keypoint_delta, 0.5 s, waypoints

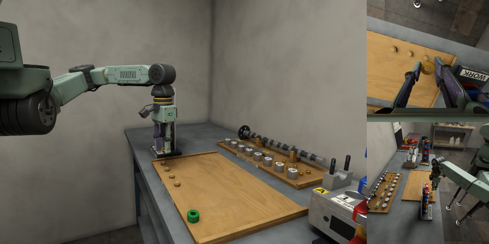R -66 225 650, 1 100 0, -60 1 80, 30. Base. Camera 327, 0 21 98, 100 0 0

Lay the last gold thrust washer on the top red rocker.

R457308557497500503503499496
